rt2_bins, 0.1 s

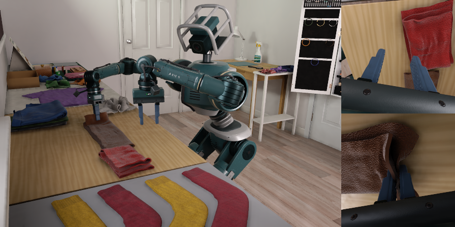R 533 -215 838, -2 19 -98, 5 -98 -19, 7. L 464 279 964, -2 2 -100, 94 -33 -3, 45. Base. Camera 904 1275 1337, -45 -84 -30, -88 47 1

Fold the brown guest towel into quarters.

0 128 131 135 128 128 127 240 128 128 128 128 128 128 149 128 128 128
